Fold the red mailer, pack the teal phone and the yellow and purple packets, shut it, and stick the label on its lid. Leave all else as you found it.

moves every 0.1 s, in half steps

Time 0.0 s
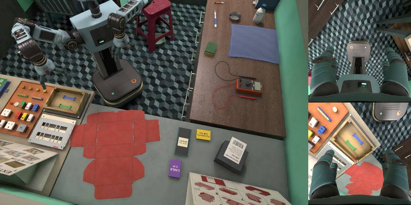C561 R367703396500600500581500559112t519434631i519566631m481566631r481434631e326672456 L452714450500600500419500441112t519566631i519434631m481434631r481566631e482675518

R501498503 L501500503
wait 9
R499496504 L499496504
R499488504e500490500 L499488504e498490499
R500478504e501478498 L500478504e500480500
R501466503e501466498 L501466503e501466498
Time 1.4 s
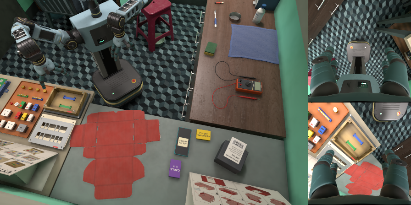C561 R367702396500600500581500559112t519434631i519566631m481566631r481434631e326671456 L452713450500600500419500441112t519566631i519434631m481434631r481566631e482673518

R501454503e501456498 L501454503e501456498
R501442503e503448499 L501444503e499448497
R501432503e505442498 L499434502e496444499
R500434504e505442498 L500434504e496444499
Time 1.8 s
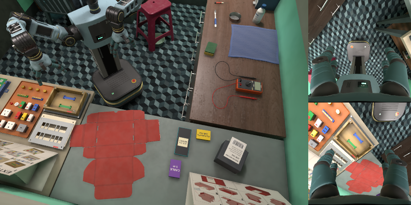C561 R367692396500600500581500559112t519434631i519566631m481566631r481434631e326662456 L452704450500600500419500441112t519566631i519434631m481434631r481566631e482665518

R500438504e504444500 L500438504e496446499
R499444504e503446499 L501444503e499448497
R499444502e503446499 L501444503e499448497
R501444503e503446499 L501444503e499448497
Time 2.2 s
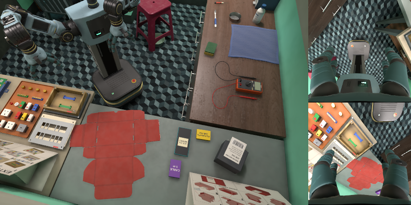C561 R367682396500600500581500559112t519434631i519566631m481566631r481434631e326653456 L452694450500600500419500441112t519566631i519434631m481434631r481566631e481656518

R501446503e501448498 L501446503e501448498
R500446504e501446498 L500446504e499448497
R500448504e501448498 L499448504e501448498
R501446503e503448499 L499446504e498448499
